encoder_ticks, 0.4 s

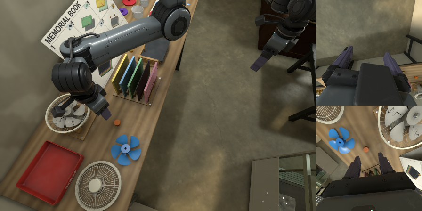R joints 12 -3 110 101 -66 -101 -138, 61 -583 969, 1 -1 -100, -100 -5 -1, 52. L joints 8 -7 -37 93 -3 -103 41, 392 -34 1020, 0 0 -100, 0 -100 0, 94. Torso joints 661. Base. Camera 350 -611 1490, -26 32 -91, 76 65 1
2186,2017,3297,3203,1299,900,483,52,2135,1972,1624,3107,2012,874,2512,94,661,0,0,2048

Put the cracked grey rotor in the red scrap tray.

2159,2150,3395,3108,1314,862,365,52,2135,1971,1625,3107,2012,874,2512,94,662,0,0,2048
